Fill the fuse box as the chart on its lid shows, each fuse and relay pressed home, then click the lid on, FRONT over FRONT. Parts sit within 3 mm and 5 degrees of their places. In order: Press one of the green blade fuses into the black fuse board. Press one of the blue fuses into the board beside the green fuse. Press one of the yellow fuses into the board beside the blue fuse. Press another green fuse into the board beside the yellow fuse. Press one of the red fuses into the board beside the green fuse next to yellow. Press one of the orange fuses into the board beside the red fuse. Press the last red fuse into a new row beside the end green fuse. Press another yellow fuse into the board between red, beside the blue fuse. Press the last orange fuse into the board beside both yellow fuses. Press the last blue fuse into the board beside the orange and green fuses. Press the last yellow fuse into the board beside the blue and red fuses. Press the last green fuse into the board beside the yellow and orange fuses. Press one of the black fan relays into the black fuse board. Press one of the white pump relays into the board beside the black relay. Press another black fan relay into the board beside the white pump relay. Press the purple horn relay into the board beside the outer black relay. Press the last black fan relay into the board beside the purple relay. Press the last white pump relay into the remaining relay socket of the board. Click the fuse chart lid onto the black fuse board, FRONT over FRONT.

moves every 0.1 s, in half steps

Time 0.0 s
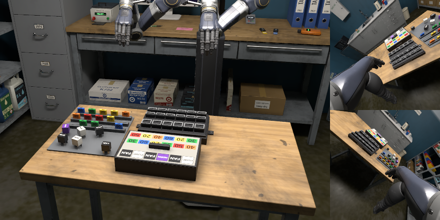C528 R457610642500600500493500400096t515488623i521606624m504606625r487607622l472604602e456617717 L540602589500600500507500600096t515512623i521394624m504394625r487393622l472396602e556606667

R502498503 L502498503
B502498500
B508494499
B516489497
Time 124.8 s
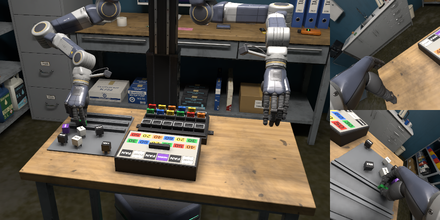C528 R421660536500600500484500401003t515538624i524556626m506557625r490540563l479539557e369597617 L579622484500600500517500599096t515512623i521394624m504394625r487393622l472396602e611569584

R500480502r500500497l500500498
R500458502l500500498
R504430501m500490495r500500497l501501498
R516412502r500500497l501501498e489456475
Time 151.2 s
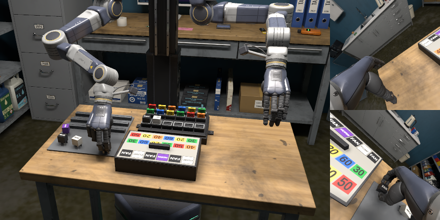C528 R450660495500600500491500400027t515524624i524566625m506565626r490540566l479539560e394596574 L580622484500600500517500599096t515512623i521394624m504394625r487393622l472396602e611569584

Rt500504500i500495500m500494500
Rt500504500i500495500m500494500
R498500502t500499500i500495500m500499499
Rt500505499i500498499m500497498
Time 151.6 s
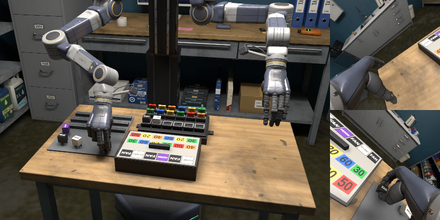C528 R450660495500600500491500400021t515525625i524562626m506561626r490540566l479539560e394596574 L580622484500600500517500599096t515512623i521394624m504394625r487393622l472396602e611569584

Rt501515496i499495498m500494497r500500498l500500498
Rt502524493i498492497m500490496r500500497l501500497
R498496502t502523493i498491497
R498478502t502523493i498489496m499488495r500500497l501501497
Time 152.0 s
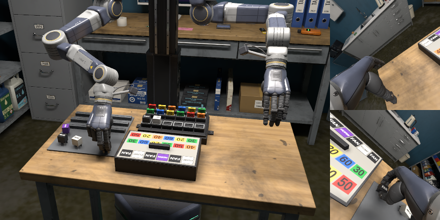C528 R450660495500600500491500400019t515527624i523562625m507561625r490540563l479539557e394596574 L579622484500600500517500599096t515512623i521394624m504394625r487393622l472396602e611569584

R500454502t502522493r500500497
R505428505500502500500l500500498
R514412512r500500497l500500498e496456486
R540422525500502500500e509460479
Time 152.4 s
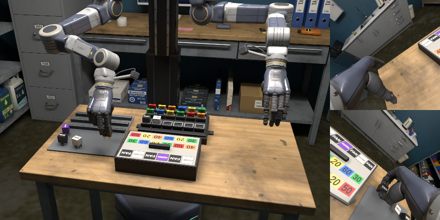C528 R453644496500600500490500401018t515527624i523561625m506560625r490540560l479539554e392589572 L579622484500600500517500599096t515512623i521394624m504394625r487393622l472396602e611569584

R566444540498502500500r500501497l500501498e527474472
R583472550500504500500
R587490551500504500500
R589498553r500501499l500501498
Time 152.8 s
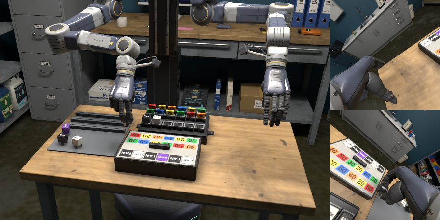C528 R471638507500600499487499401018t515527624i523561625m506560625r490541557l479540553e400587566 L580622484500600500517500599096t515512623i521394624m504394625r487393622l472396602e611569584

R589498553498502500500e564502468
R588500553498504500500e571500469
R588500553500504500500r499501499l500501499e575504472
R587504551e580504476
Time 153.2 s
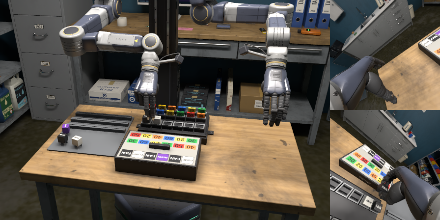C528 R491639518500600499485498401018t515527624i523561625m506560625r490542556l478542551e415588560 L580622484500600500517500599096t515512623i521394624m504394625r487393622l472396602e611569584

R581508548500502500500
R559520539
R538530525500502500500
R518526512
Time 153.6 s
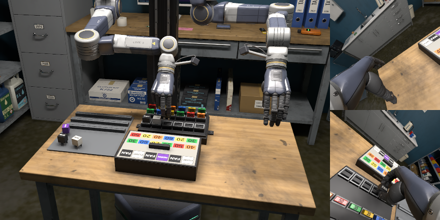C528 R503644524499600498483498401018t515527624i523561625m506560625r490542556l478542550e428590558 L580622484500600500517500599096t515512623i521394624m504394625r487393622l472396602e611569584

R503518506
R498514502
R498510502
R498506502
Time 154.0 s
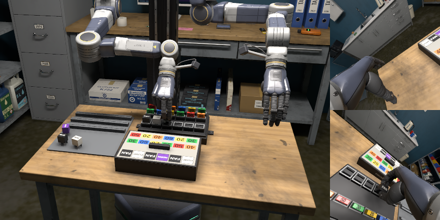C528 R503646525499600498483498401018t515527624i523561625m506560625r490542556l478542550e429592558 L579622484500600500517500599096t515512623i521394624m504394625r487393622l472396602e611569584

hold
hold
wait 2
R500500502500496500500
R500504500500494502500
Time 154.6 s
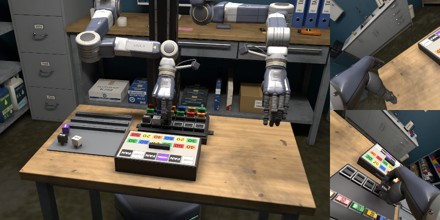C528 R503647524499600499484498401018t515527624i523561625m506560625r490542556l478542550e429593558 L580622484500600500517500599096t515512623i521394624m504394625r487393622l472396602e611569584

R498508500
R498510502
R498508502
R498506502
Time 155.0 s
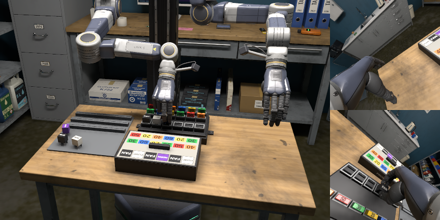C528 R503649524498600499486498401018t515527624i523561625m506560625r490542556l478542550e429593558 L580622484500600500517500599096t515512623i521394624m504394625r487393622l472396602e611569584

R498506502
hold
hold
Rt504537483i498483493m499482491r500500501l501499501
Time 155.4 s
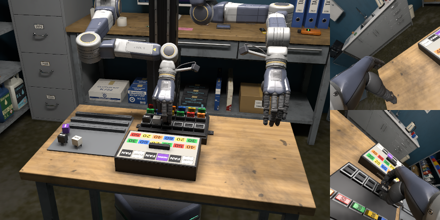C528 R503649524498600499486498401018t515527624i523561625m506560625r490542556l478542550e429594558 L580622484500600500517500599096t515512623i521394624m504394625r487393622l472396602e611569584

R498504502t508553467i496473487m498473484
R496508502t509556462i495471485m497471482r500501500e502498500
R497514504t509556462i494470484m496469481e502500500
R495522505i494469484l500501500
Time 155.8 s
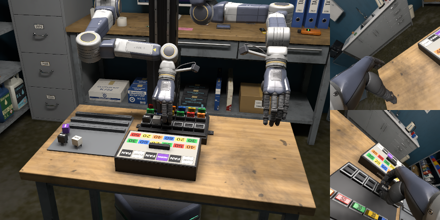C528 R503649524499600498486498401017t515529624i524561625m507561625r490543557l478541551e429593558 L579622484500600500517500599096t515512623i521394624m504394625r487393622l472396602e611569584

R495528507
R493534509m497469481
R493540509
R493538509
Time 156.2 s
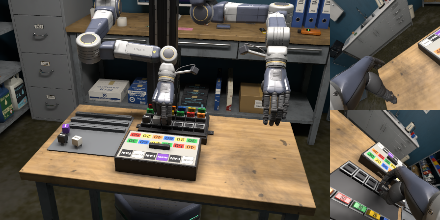C528 R503652524499600497486497401016t515529623i524561625m507560625r490543556l478542551e429595559 L580622484500600500517500599096t515512623i521394624m504394625r487393622l472396602e611569583

hold
hold
R495520507t504533486i497483494m499483492
R497510504t500501500i500499500m500499500
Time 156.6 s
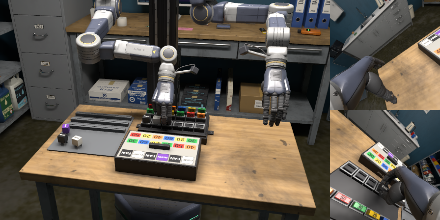C528 R503652524499600498486498401017t516528623i524561625m508561625r490543556l478542551e429595559 L580623484500600500517500599096t515512623i521394624m504394625r487393622l472396602e611569583

R499504504t500498500i500501500m499501500
R499496504t500498500i500503500m499502500
R497476504t500498500i500504500m500503500e501486496
R491458505498502500500t500495500i500508500m500508500r500499502l500499501e495474493
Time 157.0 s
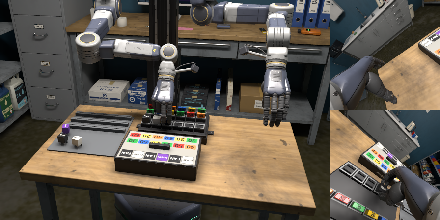C528 R503649524498600499486498401025t516525624i524565625m507564626r490543556l478542551e429594558 L580622484500600500517500599096t515512623i521394624m504394625r487393622l472396602e611569584

R462454503498514500500t500487500i500515500m499516500r500500504l501498505
R430464503500528500500t500490500i500512500m499513500r500498505l500499503
R411478501500534498500r500499503l501498503
R407492502500534498500t500499501i499502500r500497504l501498503e445504515
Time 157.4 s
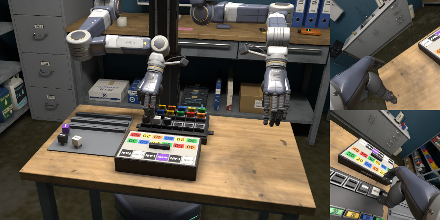C528 R490642525499600498469498405048t515515624i524578625m506578626r490541561l478540555e421592559 L580622484500600500517500599096t515512623i521394624m504394625r487393622l472396602e611569584

R407498502500534500500e448502517
R407500502500536500500t500501500r500499503l500500502e450504519
R408500504502536500500r500500502l500500501e448508523
R408500504502534500500l500500501e447510527
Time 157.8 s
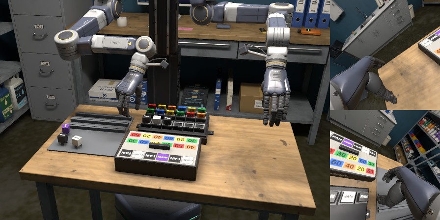C528 R470642525499600499445499416048t515515624i523579625m506578626r490540565l479539558e408593564 L579622484500600500517500599096t515512623i521394624m504394625r487393622l472396602e611569584

R407500502500534500500r500501501l500500501e451508528
R405500502500536500500e453504528
R405498502500536500500l500501501
R408498504500534500500
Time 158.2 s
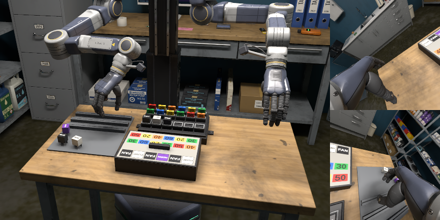C528 R450642525499600499425499434048t515515624i523579625m506578626r490540566l478539559e397594571 L579622484500600500517500599096t515512623i521394624m504394625r487393622l472396602e611569584

R408500504500534500500
R407500502500534500500e457486530
R407500502500534500500e456452520
R407502502500536500500e458452519
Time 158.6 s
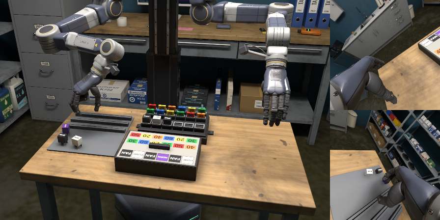C528 R427642525500600499409500459048t515515624i523579625m506578626r490541566l478539560e387591578 L579622484500600500517500599096t515512623i521394624m504394625r487393622l472396602e611569584

R407508502500536500500e465478527
R412514503500534500500e474500530
R428522503500528500500
R448528503500524500500
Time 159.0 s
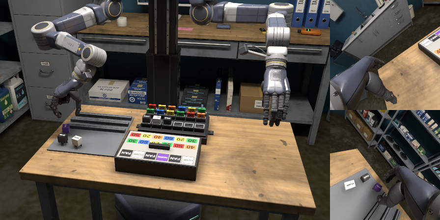C528 R411646525500600500402500479048t515515624i523579625m506578626r490541566l478539560e381589584 L579622484500600500517500599096t515512623i521394624m504394625r487393622l472396602e611569584

R468526502500516500500
R486520502500510500500
R496514502500506500500
R498510502500504500500
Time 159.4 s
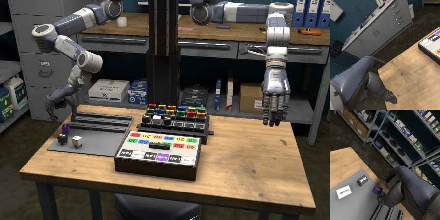C528 R407650525500600500401500489048t515515624i523579625m506578626r490541566l478539560e381592585 L579622484500600500517500599096t515512623i521394624m504394625r487393622l472396602e611569584

R498506502
hold
hold
hold
R500508502t500505500i500495500m500494500
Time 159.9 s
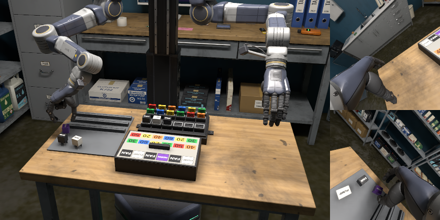C528 R407651525500600500401500490048t515515624i523579625m506578626r490541566l478539560e381593585 L579622484500600500517500599096t515512623i521394624m504394625r487393622l472396602e611569584

R498516502500498500500
R498524502500496500500i500495500m500494500
R498526502t499504500i500495500m500494500e502504500
R500526502i500495500m500494500
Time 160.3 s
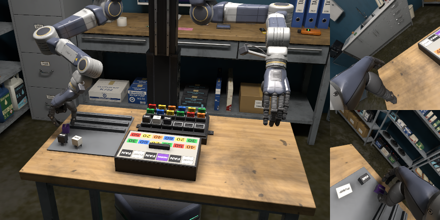C528 R407655525500600500401500488038t516520624i523573625m506572626r490541566l478539560e382594586 L579622484500600500517500599096t515512623i521394624m504394625r487393622l472396602e611569584

R500522502t500503500i500495500m500494500
R498516502t500504500i500495500m500494500
R498508502t500504500i500495500m500494500
Rt500504500i500495500m500494500
